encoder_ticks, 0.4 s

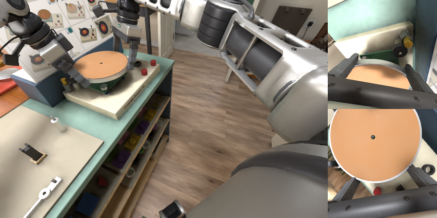R joints 91 23 -81 43 -77 91 -74, 603 -177 112, -3 33 -94, 100 8 0, 106. L joints 94 1 -91 40 108 -80 -47, 589 -27 112, 2 -33 -94, 100 8 0, 107. Torso joints 319. Base. Head -32 48. Camera 108 -42 390, 57 -35 -74, -53 -85 0
3080,2315,1121,2540,1167,3086,1208,106,3123,2058,1009,2500,3276,1143,1511,107,319,0,0,2048,1684,2593

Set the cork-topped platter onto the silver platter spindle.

3071,2319,1124,2552,1172,3076,1211,106,3114,2061,1011,2513,3272,1160,1519,106,319,0,0,2048,1686,2593
